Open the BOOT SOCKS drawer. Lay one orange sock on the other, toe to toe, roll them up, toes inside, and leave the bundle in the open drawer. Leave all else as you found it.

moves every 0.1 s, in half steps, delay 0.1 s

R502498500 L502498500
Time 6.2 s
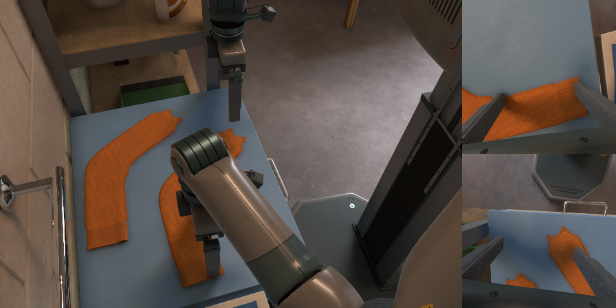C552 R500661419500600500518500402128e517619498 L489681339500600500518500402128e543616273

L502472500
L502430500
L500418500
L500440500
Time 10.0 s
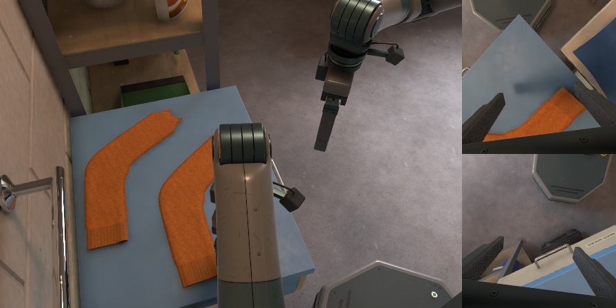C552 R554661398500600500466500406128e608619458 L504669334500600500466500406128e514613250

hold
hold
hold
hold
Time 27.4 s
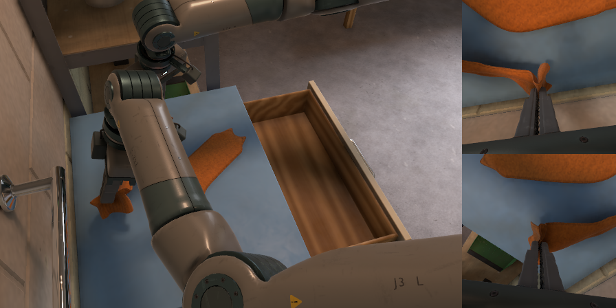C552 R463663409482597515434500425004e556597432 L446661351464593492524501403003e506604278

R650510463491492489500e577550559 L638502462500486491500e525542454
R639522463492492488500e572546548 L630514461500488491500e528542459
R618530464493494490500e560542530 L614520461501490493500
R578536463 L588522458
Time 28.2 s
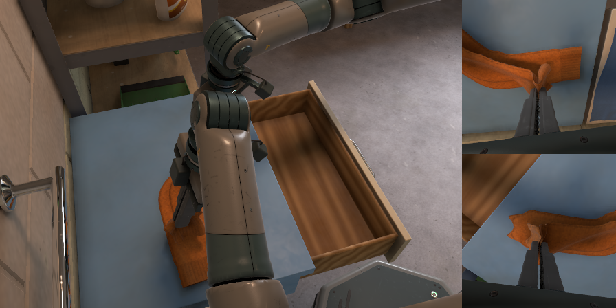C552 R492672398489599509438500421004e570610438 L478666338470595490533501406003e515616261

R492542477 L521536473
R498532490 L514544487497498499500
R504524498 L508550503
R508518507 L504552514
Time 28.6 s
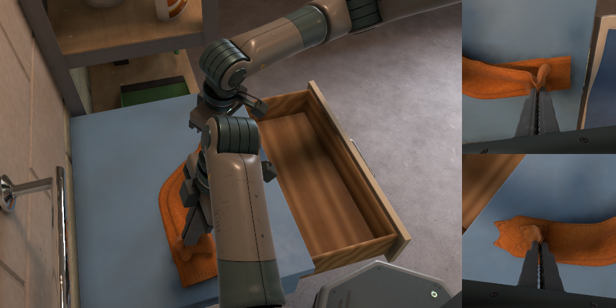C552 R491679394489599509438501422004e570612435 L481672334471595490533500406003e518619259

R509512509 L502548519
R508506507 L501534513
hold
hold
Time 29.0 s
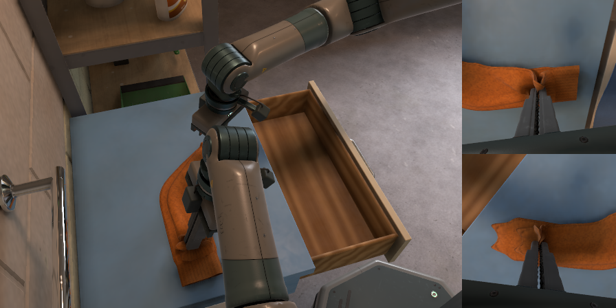C552 R492680395489599509438500421004e571612436 L481680336471595489534499406003e520621261

hold
hold
R508502507500498500512 L504502494502500499513
R513502514500498500529 L508502488502500499529
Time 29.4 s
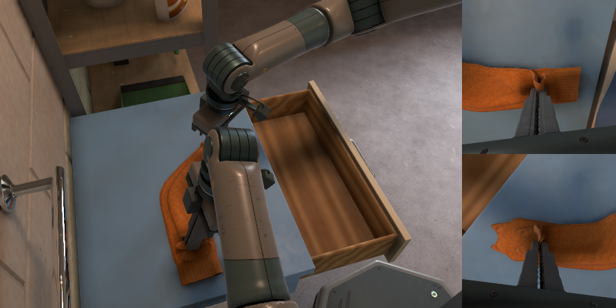C552 R492680396489599509438500421007e571612436 L481680336471595489534500406012e520621261

R518504520 L510502478
R519502522499500498517 L511502475500500500516
R518502520e517506512 L509502476e500496476
R516502515 L507502481
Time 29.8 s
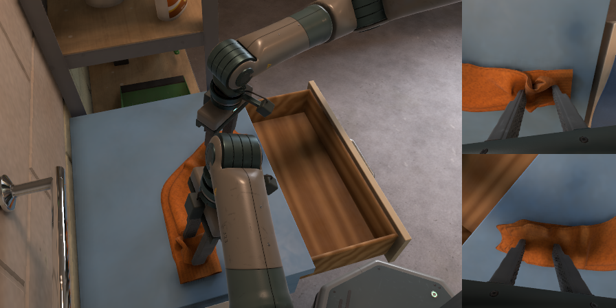C552 R494680399489599508439500421050e573612439 L482680333471595490534500406048e521621257

R511502510 L505500487500500500500
R508496507 L505496491
R504480505 L504478494
R503458503 L503458497
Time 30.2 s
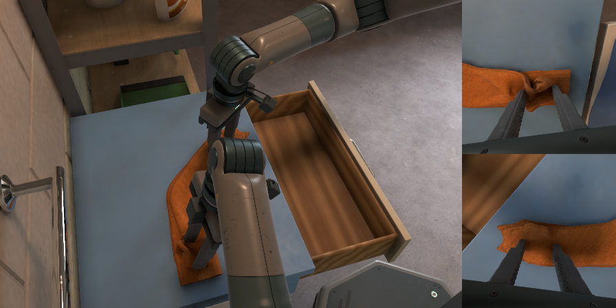C552 R496680400489599508439500421050e575613440 L483679331471595490534501406048e520621255

R503438501 L502438499
R505430502 L503430501498502501500
R515440518500498500500 L507440515497506499500
R528456538499496498500 L511458534498514495500
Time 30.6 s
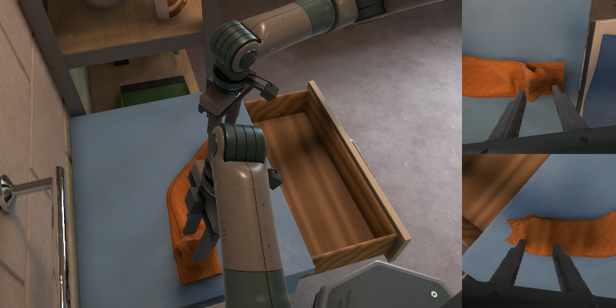C552 R496670401489599509439500421050e573609443 L483669332470595490533500405048e518618256

R553472577498490496500e550484563 L520472568496524491500e477482561
R574478611498484495500e578478585 L527478598495536489500e476480583
R598482649496480491500e610468606 L536482624494544487500e476478607
R615482672494478492500e630454617 L541486639495550485503e482476620
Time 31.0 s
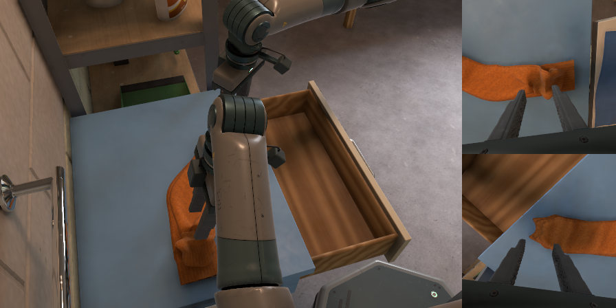C552 R506666417491599507445501417050e585605457 L486666346475596493515496401048e514615268

R626484687493476490500e644442615 L543490643494552483500e487472627
R629484692495474489500e648434604 L541492639494552483500
R626486687495476489500 L539498634495550485500
R618486673496476491500 L537504630495550485500
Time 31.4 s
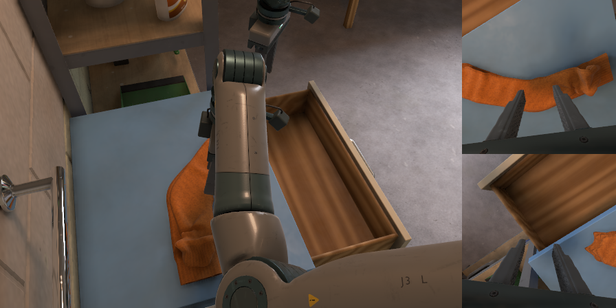C552 R526664449496600502458500409050e609595475 L493665369483598495485492401051e512611289

R602488649497480493500 L535512631497550484500
R582490619497484493500 L534518634497550484500
R553492575 L533522632498548486500
R527494536 L532524624496544486500
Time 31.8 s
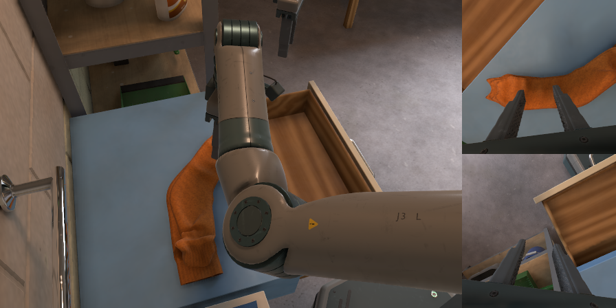C552 R540662471499600500467500406050e625586483 L498668392491600496457492410051e516605310

L527522608498540490500
R503496501 L524518588499532492500
L516510554500522496500
L507504525501510497500
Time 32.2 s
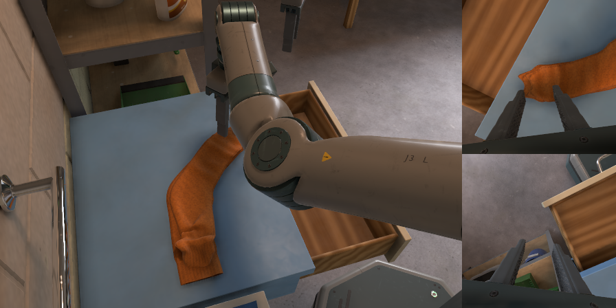C552 R542662473500600500467500406050e626585483 L502671408496600495440493420051e522600328

L502500505
hold
L501498497
hold
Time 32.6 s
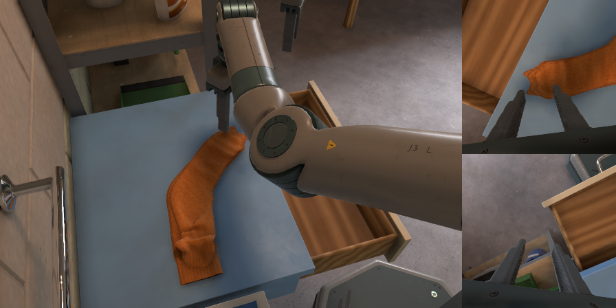C552 R541662472500600500467500406050e626585483 L502671409497600495439494421051e523599329

hold
hold
R500498496
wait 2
R501496497 L506522495500496500500
L510546493500492500500
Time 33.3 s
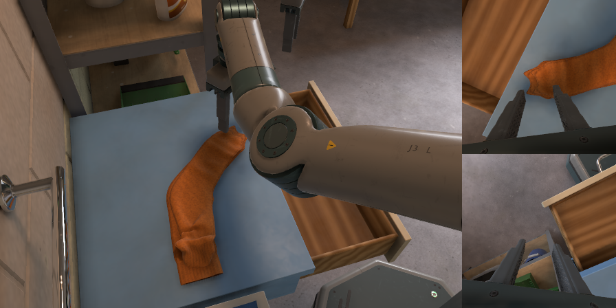C552 R541662472500600500467500406050e625585483 L502672409496600495439494421051e523599329

L514560492500490500500e521518508
L512556492501490502500
L508536494
L506518495500496500484
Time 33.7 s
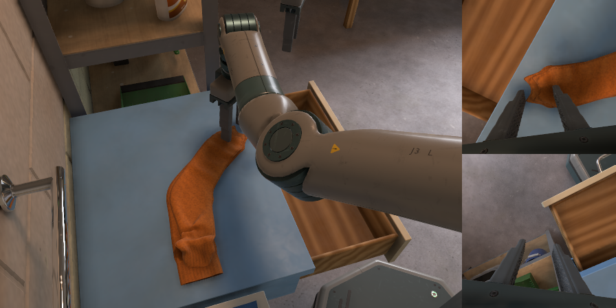C552 R541662472500600500467500406050e625585483 L503681409497600495443494418051e526603329

L502506490
L498506486498500501475
L495506485496500502500
L493508484495500502490
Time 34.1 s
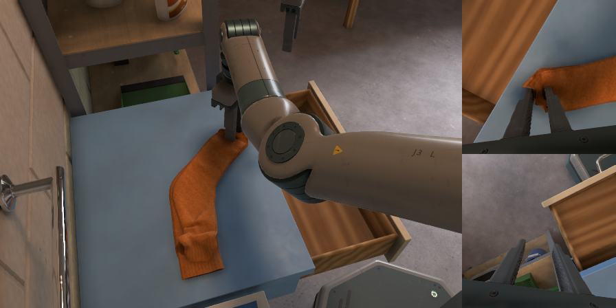C552 R541662472500600500467500406050e625585483 L503681408496600495444493417021e526603329

L491508480493500503490
L492508482495500502494
L493508484496500502495
hold
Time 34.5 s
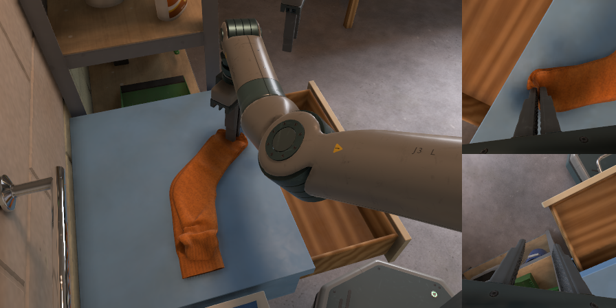C552 R542662472500600500467500406050e625585483 L502681406494599491444489418005e526602329

L497508488498500501500
hold
L499508492498500501490
hold
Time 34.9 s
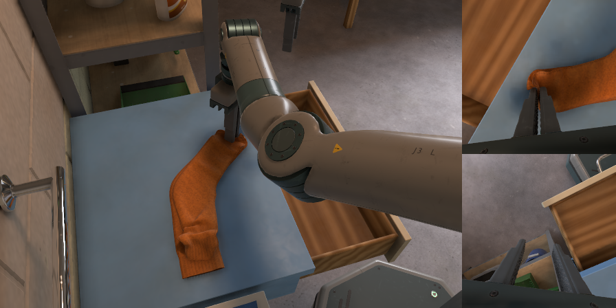C552 R541662472500600500467500406050e625585483 L502681406494599491444489418005e526602329

hold
L499506492504500498500
L495486485515500489500
L489464476531498477500
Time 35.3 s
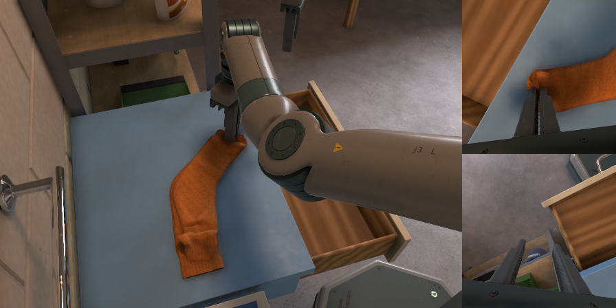C552 R541662472500600500467500406050e625585483 L502681406494599491444489418004e525603327

L481442467550500464500
L476428461563500456500
L471444456569500453500
L470470454567500454500
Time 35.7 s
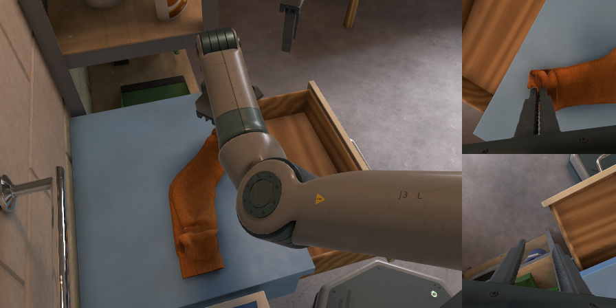C552 R541662472500600500467500406050e625585483 L499673401513598518445522419004e516610304

L472496458562500457500e506550392
L473510460559500460500e515546416
L475520463557498461500
L476524467556498464500
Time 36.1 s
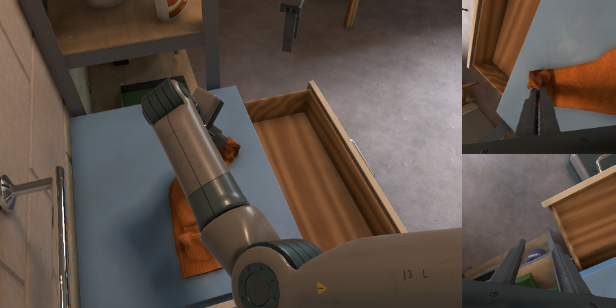C552 R541662472500600500467500406050e626585483 L494672394535580550455561434004e518618288

L481522473550498469500
L488518479539498476510
L494510487524498485507
L499502494512500492508
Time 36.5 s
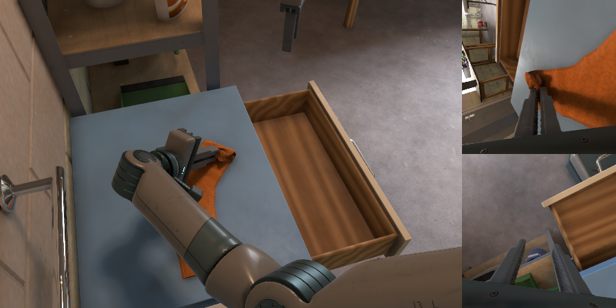C552 R541662472500600500467500406050e626585483 L491676390546556568468583453014e522622287

L501496497
L499492494
L489482481
L479472463
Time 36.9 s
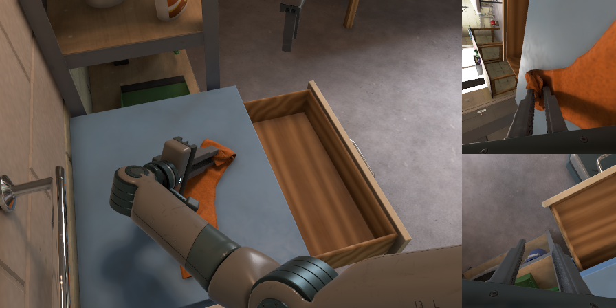C552 R541662472500600500467500406050e626585483 L491676390548553570470585456022e522622286

L470458454
L472450453496500502507
L485446472480500514500
L502446495458500528507
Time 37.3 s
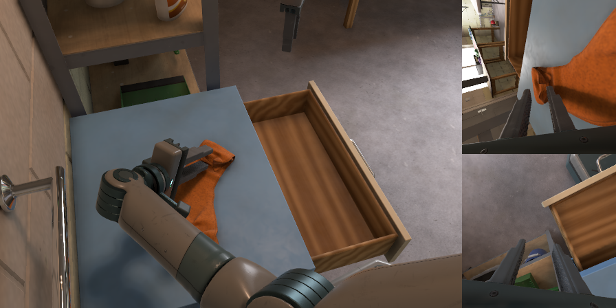C552 R541662472500600500467500406050e626585483 L487670383547554570469584455029e519620280

L517454519433500546500
L525468531413500561507
L525492541403500568500
L522512545402500571507
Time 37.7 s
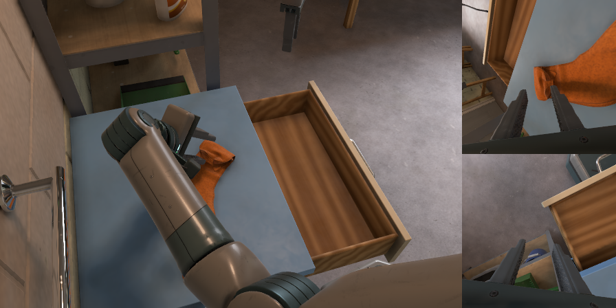C552 R541662472500600500467500406050e626585483 L489664386529586541451550429043e511610287

L519524546409500565500
L515524542421500558500
L510514526446500540500
hold
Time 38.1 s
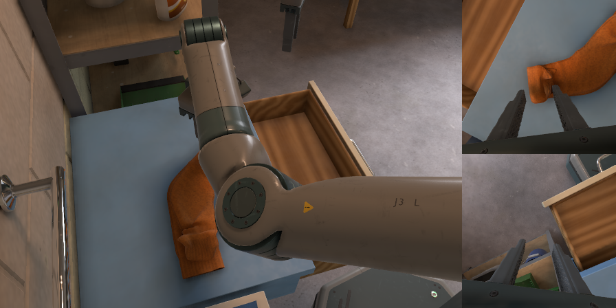C552 R541662473500600500467500406050e625585483 L492668394496600492444491418050e515598318

L501500497489500509500
hold
hold
hold
